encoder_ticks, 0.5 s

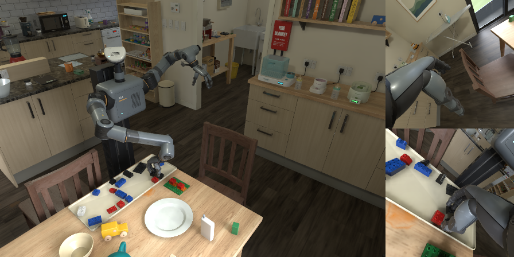R joints 76 45 -85 81 117 -97 -132, 514 -168 67, 0 0 -100, -100 0 0, 43, tips 16 17 123, 26 77 125, 6 76 125, -13 40 67. L joints 97 126 -70 116 -81 78 -151, 432 378 432, 1 0 -100, -97 -26 -1, 96, tips 17 13 122, 29 -106 123, 6 -107 125, -18 -107 121. Torso joints 610. Base. Camera 1450 -943 1106, -54 66 -52, 77 64 0
2913,2564,1080,2967,3378,942,545,43,16,17,123,26,77,125,6,76,125,-13,40,67,3149,3477,1247,3363,1131,2933,333,96,17,13,122,29,-106,123,6,-107,125,-18,-107,121,610,0,0,2048

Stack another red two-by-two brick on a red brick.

2893,2550,1066,2934,3366,952,517,43,16,17,123,27,77,125,6,76,125,-13,40,66,3150,3476,1248,3360,1132,2935,332,96,17,13,122,29,-106,123,6,-107,125,-18,-107,121,608,0,0,2048
